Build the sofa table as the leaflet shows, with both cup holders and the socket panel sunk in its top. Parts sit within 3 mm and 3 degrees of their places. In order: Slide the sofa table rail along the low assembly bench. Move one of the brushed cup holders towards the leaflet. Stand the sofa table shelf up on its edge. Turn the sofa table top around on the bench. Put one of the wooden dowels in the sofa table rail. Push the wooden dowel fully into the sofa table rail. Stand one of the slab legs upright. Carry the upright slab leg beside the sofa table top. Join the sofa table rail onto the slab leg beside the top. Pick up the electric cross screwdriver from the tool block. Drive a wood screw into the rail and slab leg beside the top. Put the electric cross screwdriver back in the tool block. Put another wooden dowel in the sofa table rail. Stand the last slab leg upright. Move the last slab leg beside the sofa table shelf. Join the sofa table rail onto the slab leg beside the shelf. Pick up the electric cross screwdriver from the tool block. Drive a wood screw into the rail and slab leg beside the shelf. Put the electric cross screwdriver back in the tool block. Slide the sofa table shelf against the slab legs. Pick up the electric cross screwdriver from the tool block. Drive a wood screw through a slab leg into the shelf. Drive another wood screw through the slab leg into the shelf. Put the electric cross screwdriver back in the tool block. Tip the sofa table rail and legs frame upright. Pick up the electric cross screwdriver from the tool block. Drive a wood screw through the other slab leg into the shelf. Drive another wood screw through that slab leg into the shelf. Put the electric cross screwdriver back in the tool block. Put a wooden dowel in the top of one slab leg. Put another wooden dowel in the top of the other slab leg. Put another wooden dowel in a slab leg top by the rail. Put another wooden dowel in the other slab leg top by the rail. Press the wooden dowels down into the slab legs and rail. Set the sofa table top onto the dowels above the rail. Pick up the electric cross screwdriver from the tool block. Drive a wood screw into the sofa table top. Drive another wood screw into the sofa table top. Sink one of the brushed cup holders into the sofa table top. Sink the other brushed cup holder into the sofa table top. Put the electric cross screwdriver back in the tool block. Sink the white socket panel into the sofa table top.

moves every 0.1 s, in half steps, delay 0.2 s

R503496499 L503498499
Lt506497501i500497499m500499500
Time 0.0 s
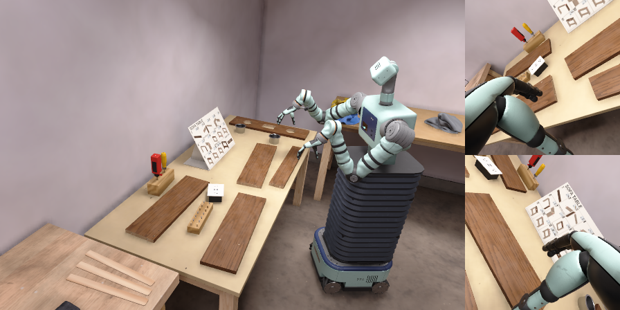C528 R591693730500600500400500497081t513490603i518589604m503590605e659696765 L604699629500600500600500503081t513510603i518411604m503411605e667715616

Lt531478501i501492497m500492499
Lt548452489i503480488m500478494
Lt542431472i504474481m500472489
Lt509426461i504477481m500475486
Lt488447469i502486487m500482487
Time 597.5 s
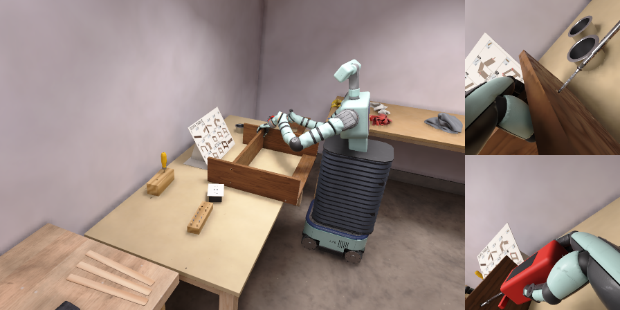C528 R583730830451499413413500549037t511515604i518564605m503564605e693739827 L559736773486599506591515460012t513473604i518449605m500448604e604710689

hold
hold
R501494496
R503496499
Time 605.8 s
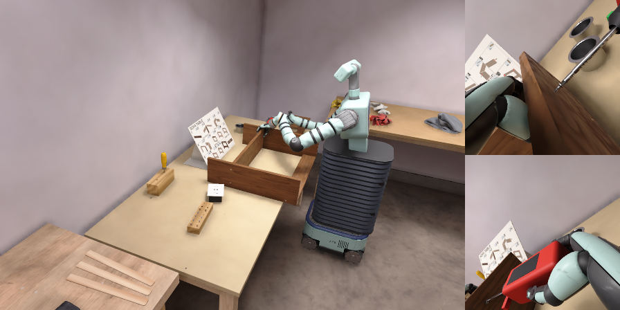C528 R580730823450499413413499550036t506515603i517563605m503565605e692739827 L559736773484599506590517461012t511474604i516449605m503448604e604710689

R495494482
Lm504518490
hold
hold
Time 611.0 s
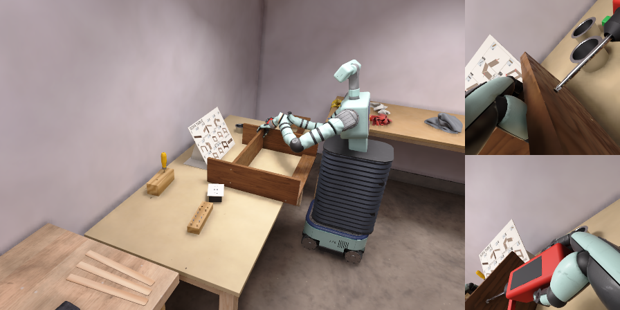C528 R579730820450499413414499550034t498517602i517561604m504566605e691739825 L559736773482598507590519462013t510474604i517449605m504448605e604711688

hold
L510492507503502505500
hold
R495492477
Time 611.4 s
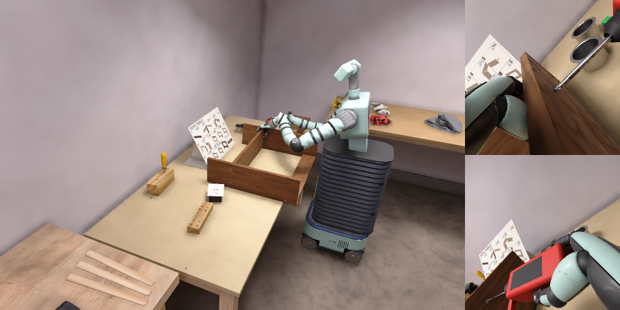C528 R579730820450499414414499550034t497517602i518561604m504566605e691739825 L559736773482598507590519462013t510473604i517449605m504448605e604711688

hold
hold
hold
R495494475
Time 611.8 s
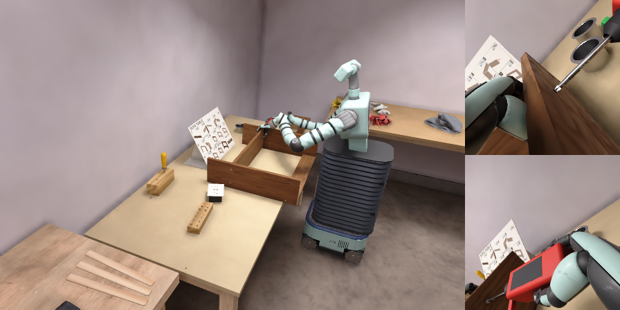C528 R579730820450499413414499550034t497517602i518561604m504566605e691739825 L559736773482598508590520462013t509474604i517449605m504448605e604711688

R494494473e491494501 L508492507503502505500
hold
R493494475 L510492507
hold
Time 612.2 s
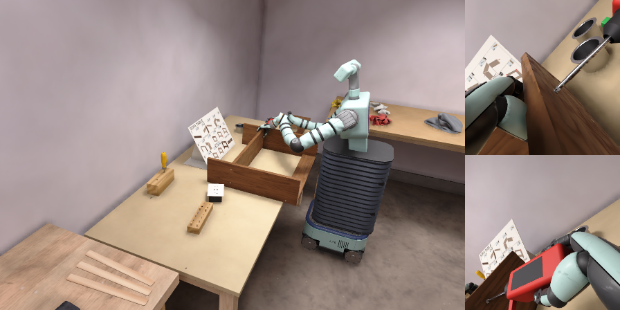C528 R579730820450499414414499550034t496517601i518561604m505566605e692739826 L559736773481598508590520462013t509474604i517449605m504448605e604711688

hold
hold
hold
hold
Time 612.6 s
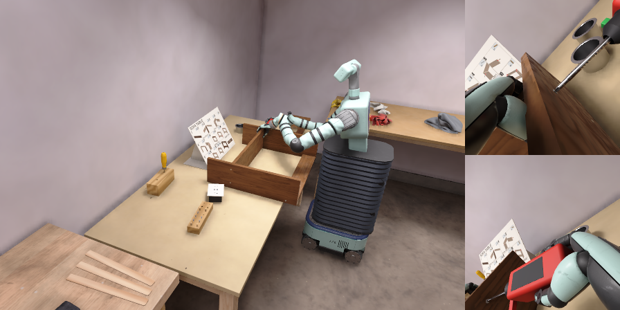C528 R579730819450499414414499550034t496517601i518560604m505566605e692739826 L559736773481598508590520462013t509473604i517449605m504448605e605711688

hold
hold
hold
hold
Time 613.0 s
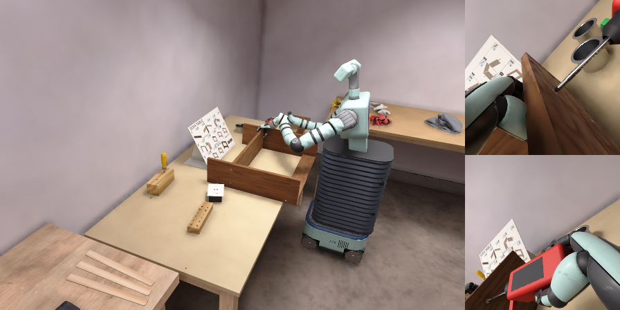C528 R578730819450499413413498550034t495517601i518560604m505566605e692739826 L559736773481598508590520462013t509473604i517449605m504448605e605711688

hold
hold
hold
R495494477
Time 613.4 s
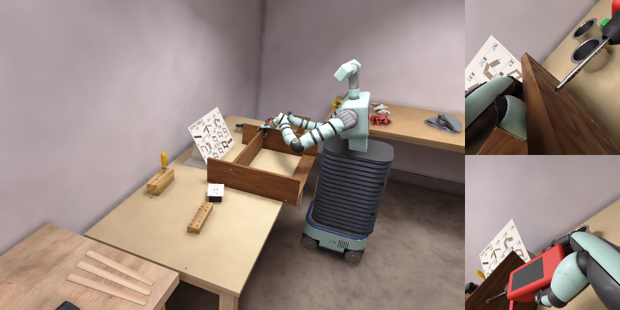C528 R578730819450499413413498550034t495517601i518560604m505566605e691739826 L559736773481598508590520462013t509473604i517449605m504448605e605711688

hold
hold
hold
hold
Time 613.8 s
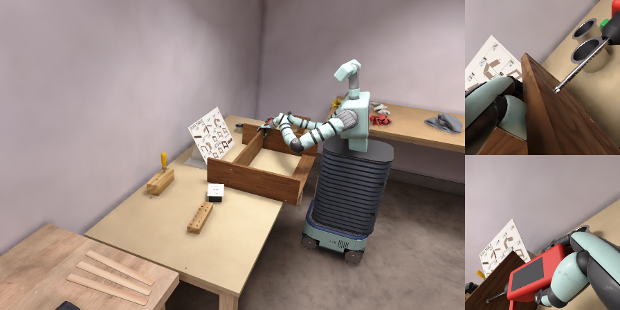C528 R578730819450499413413498550034t495517601i518560604m505566605e691739826 L559736773481598509590520462013t509473604i517449605m504448605e605711688

hold
hold
R495492475
R494492473
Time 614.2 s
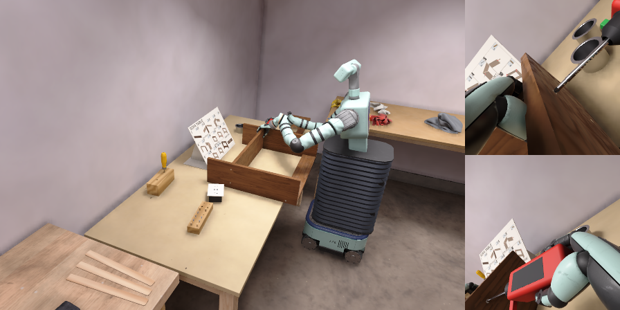C528 R578730819450499413413498550034t495517601i518560604m505566605e691739826 L559736773482598509590520462013t509473604i517449605m504448605e605711688

hold
hold
hold
R493494475
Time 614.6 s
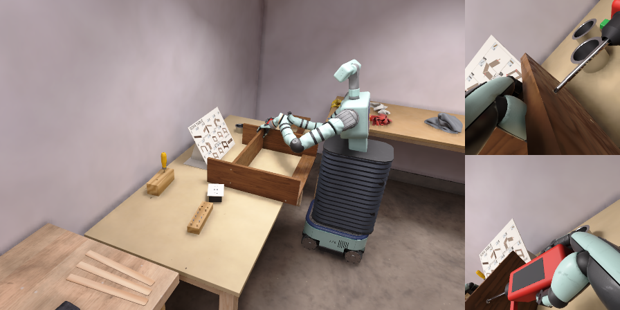C528 R578730819450499414414498550033t494517601i517560604m505566605e691739826 L559736773482598509590520462013t509473604i517449605m504448605e605711687

hold
hold
hold
hold
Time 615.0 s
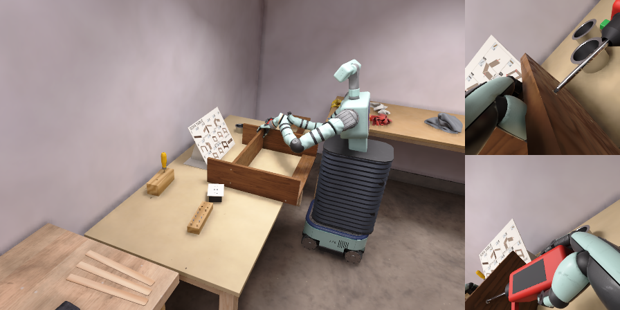C528 R578730819450499414414498550032t492518600i517559604m505566605e691739826 L559736773482598509590520461013t509474604i517449605m504448605e605711687

hold
Rt521524497i500493499
hold
R495494475
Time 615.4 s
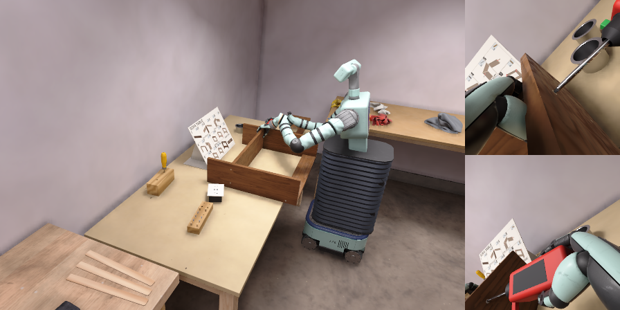C528 R578730819450499414414498550032t491518600i517559604m505566605e691739826 L559736773482598509590520461013t509474604i517449605m504448605e605711687

hold
hold
R495492475
hold
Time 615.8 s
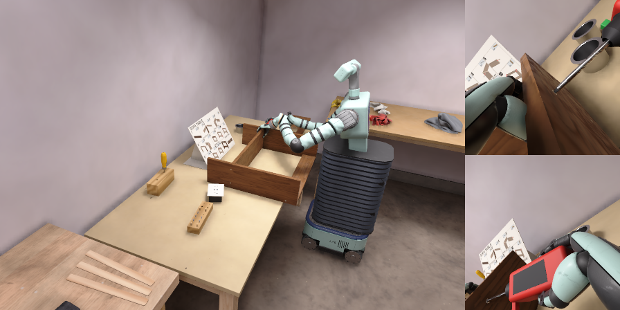C528 R578730819450499414414498550032t491518600i518558604m505566605e691739826 L559736773482598509590520461013t509474604i517449605m504448605e605711687

hold
hold
hold
hold
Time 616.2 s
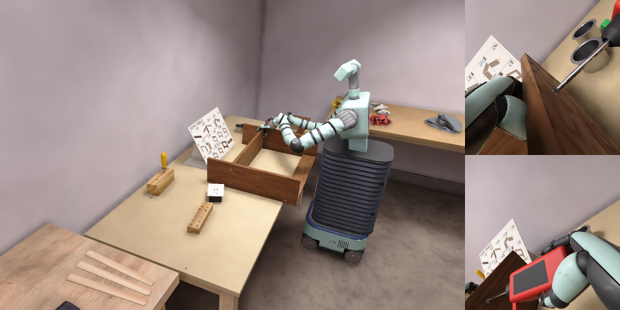C528 R578730818450499414414498550032t490518600i518558604m505566605e691739826 L559736773482598509590520461013t509474604i517449605m504448605e605711687

hold
hold
Lt510457472i499529483
R496494480 L510494507t504477491i500515494m500507497
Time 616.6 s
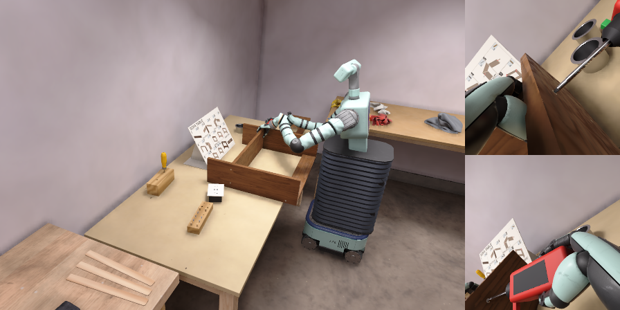C528 R578730818450499413414498550032t490518600i518558604m505566605e691739826 L559736773482598509590520461013t509473604i517449605m504448605e605711687

R497494482 L508494507t500501500i499500500m500500501
R500492487 L507494504499500504500i500499500m500499500
R502492494 L506496500499500502500t501501500i500499500m500498500
R505492504 L505498497t501501499i500498499m500498499
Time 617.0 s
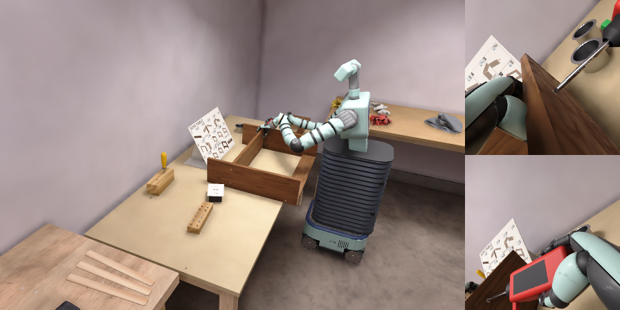C528 R578730818450499413413498550032t491518600i518558604m505566605e691739826 L559736773482598510590521461015t509475604i517448605m504447605e605711687

R510492516 L503498497497498501500t501502499i500498499m500497499
R513490525t512526494i499490497m500487496 L501498496t502509500i500491500m500492500
R515490530t505527493m500488497 L501498496t503515501i500484500m500487501
R514490528t502527493m501488497 Lt504515500i500488500m500490500
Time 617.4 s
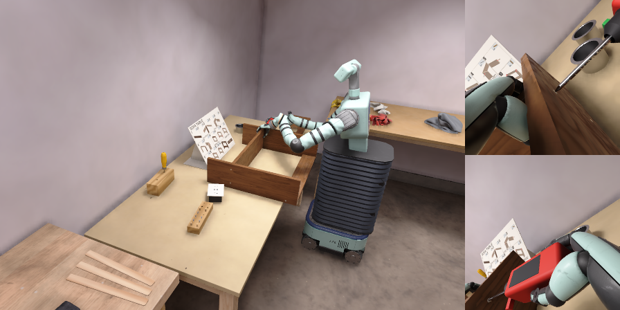C528 R579730820451499413413499549036t503515603i518562605m503565606e692738827 L559736773482598510590520461020t509477603i517445605m504445605e605711687

R511492518t502526493 L501496498t502506500i500496500m500496500
R506494508 Lt501501500
Rt505525494m500487497
Lt500498500
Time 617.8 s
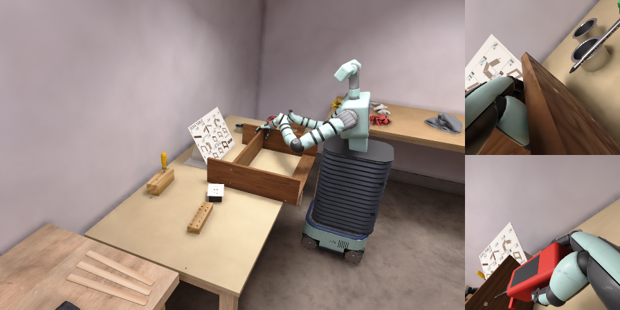C528 R582729826451499413413500549035t499516602i518561605m504566606e694738831 L558736772482598509590520462046t513491604i517432605m504433605e605711687

Rt506524495 Lt500498500
R503494499
R503488499 L503492497
R503482499t507523495i500490498 L502486494t500499500
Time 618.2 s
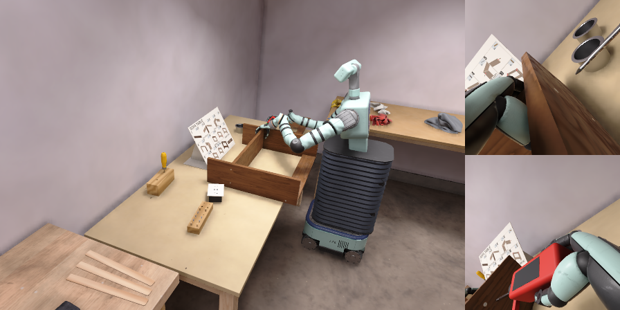C528 R582729826451499413413500549034t495517601i518561604m505566606e694738831 L558736772482598509590520462044t513489604i517433605m504434605e605711687

R503470497 L500476494
R508456496 L499466491
R514438494 L497452484e486476491
R520424492 L494442481
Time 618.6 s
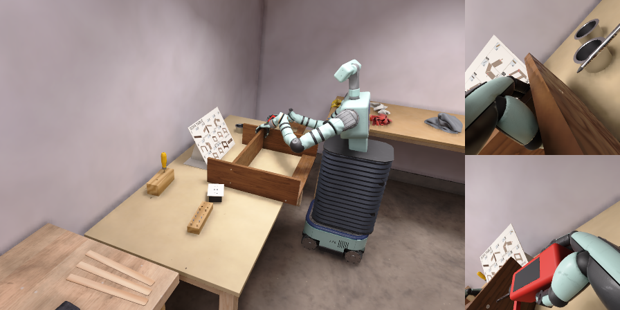C528 R582726826451499413413500549033t494517601i518560605m505566606e694737832 L558734771482598509590520462043t513489604i517433605m504434605e604710687

R525416489 L492436479
R527418488 L495436477
R522436490 L497450484
R514456494 L497468489
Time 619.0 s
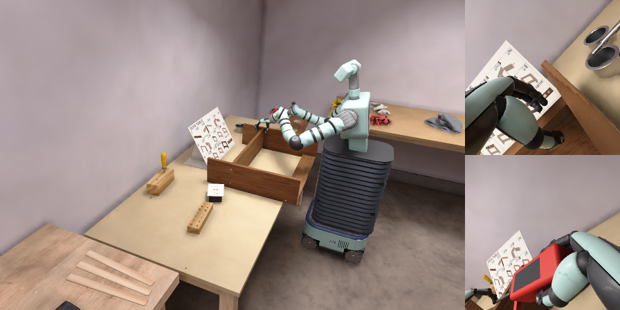C528 R585713825451499413413500549033t494517601i518560605m505566606e697734840 L557724768481598509590521462042t513488604i517433605m504434605e601705684

R508476496 L500484494
L501492498
hold
hold
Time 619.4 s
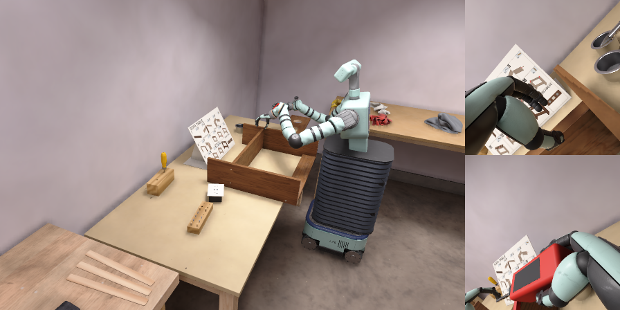C528 R589701824451499413413500549033t494517601i518560605m505566606e698732844 L556715765482598509590520462042t513488604i517433605m504434605e600701683

hold
B495503500
B487510500
B478517500
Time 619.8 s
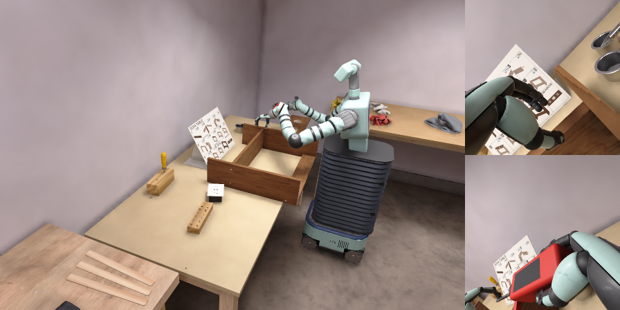C528 R589701824451499413413500549033t494517601i518560605m505566606e698732844 L555715765482598509590520462042t513488604i517433605m504434605e600701683

B469523500
B462528500
B457533500
B452536500
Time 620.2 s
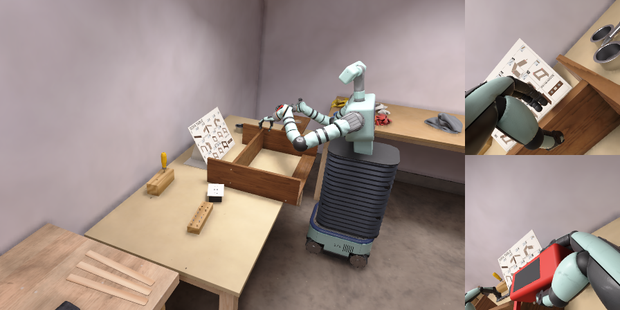C528 R596701811451499413413500549033t494517601i518560605m505566606e704732834 L562715753482598509590520462042t513488604i517433605m504434605e606701672

B449538500
B449538500
B450537500
B453536500
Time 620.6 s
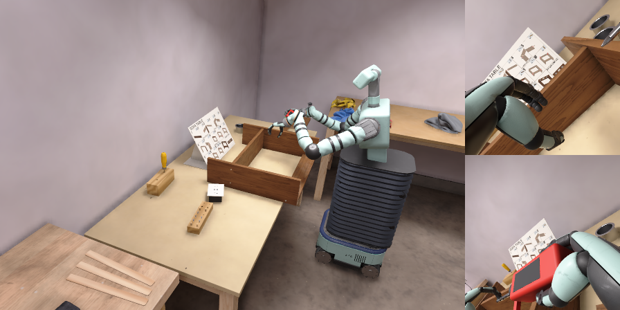C528 R609701788451499413413500549033t494517601i518560605m505566606e717732811 L576715729482598509590520462042t513488604i517433605m504434605e618701650

Rt507523495i500492498m501487497 B457533500
B463528500
B471522500
B479516500
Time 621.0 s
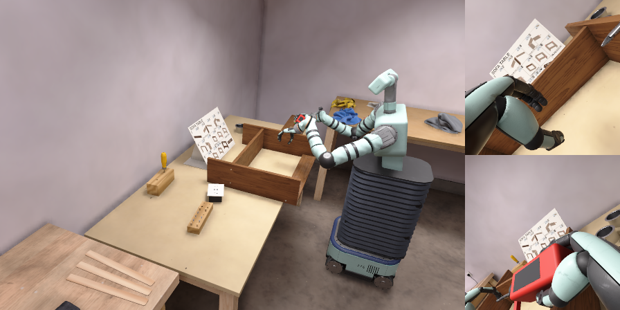C528 R622701765451499413413500549033t493517601i519560605m506566606e730732788 L588715707482598509590520462042t513488604i517433605m504434605e631701627

B488509500
B496503500
B500504500
B500509500
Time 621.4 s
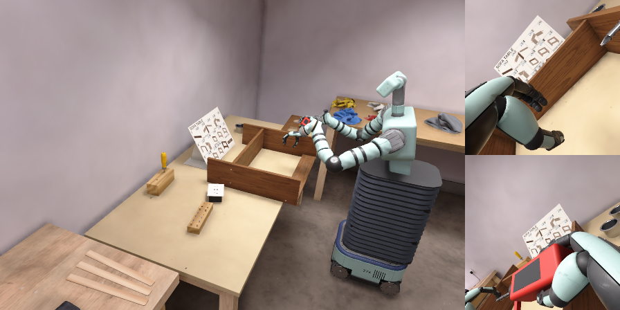C528 R627701756451499413413500549033t493518601i519560605m507566606e736732777 L593715698482598509590521462042t513488604i517433605m504434605e637701617

B500514500
B500520500
B500525500
B500530500
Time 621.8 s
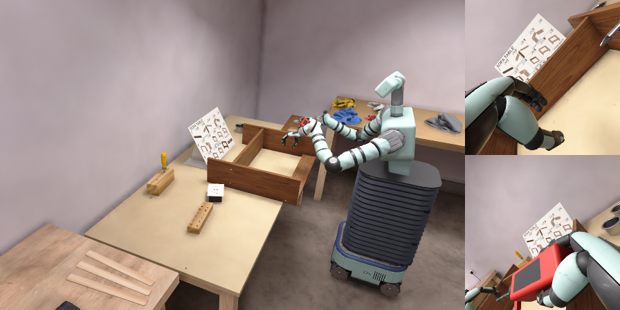C528 R625701753451498413413500549033t493518601i519560605m507566606e735732774 L591715695481598509590520462042t513488604i517433605m504434605e636701613

B500535500
B500539500
B500543500
B500548500
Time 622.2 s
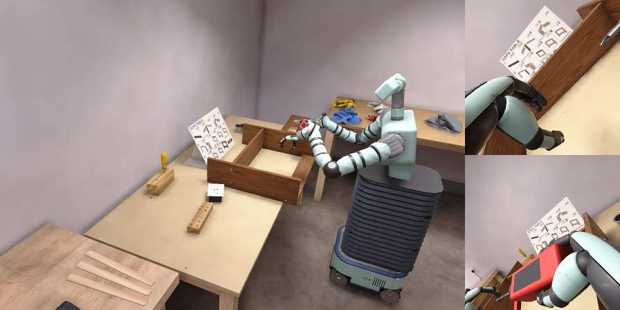C528 R619701740451498413413500549033t493518601i519560605m507566606e729732761 L586715681482598509590520462042t513488604i517433605m504434605e631701601

B500552500
B500556500
B500559500
B500562500
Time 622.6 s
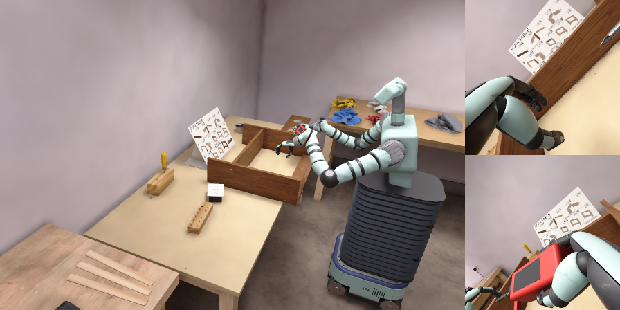C528 R610701719451499413413500549033t493518601i519560605m507566606e721732742 L577715661482598509590520462042t513488604i517433605m504434605e622701581

B500565501
B500566501
B500568500
B500570500
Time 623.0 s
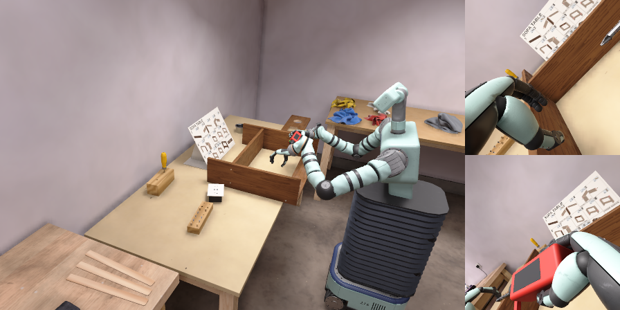C528 R599701693451499413413500549033t493518601i519560605m507566606e710732717 L565715635482598509590520462042t513488604i517433605m504434605e611701556

B500572500
B499572500
B499572501
B500572501
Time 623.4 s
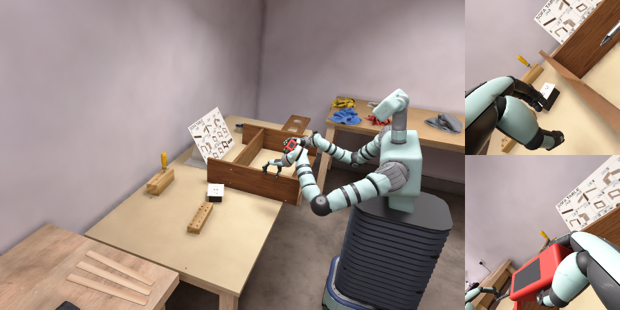C528 R586701664451499413413500549033t493518601i519560605m507566606e697732688 L553715606482598509590520462042t513488604i517433605m504434605e599701527

B500571500
B500571500
B500569500
B500568500
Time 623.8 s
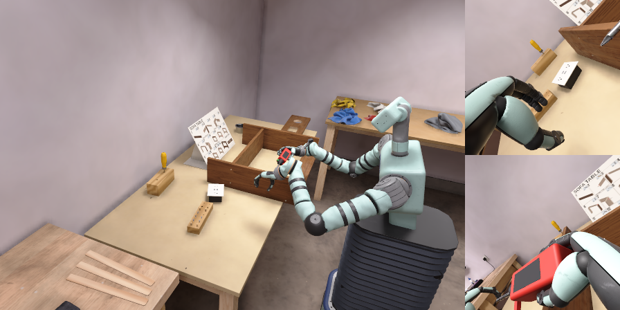C528 R573701634451499413413500549033t493518601i519560605m507566606e685732658 L540715576482598509590520462042t513488604i517433605m504434605e586701497

B500566501
B500563501
B500560500
B500558500
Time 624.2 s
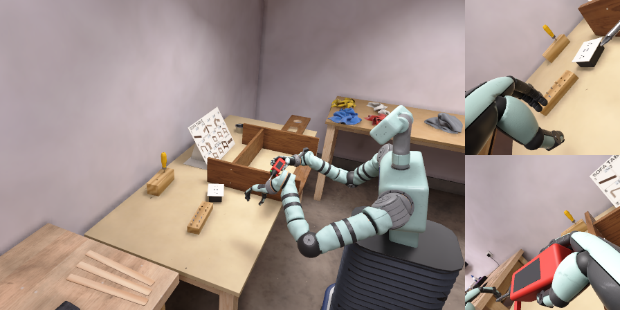C528 R563701609451499413413500549033t493518601i519560605m507566606e672732630 L530715551482598509590520462042t513488604i517433605m504434605e574701469

B500554500
B499550500
B499546500
B500542500
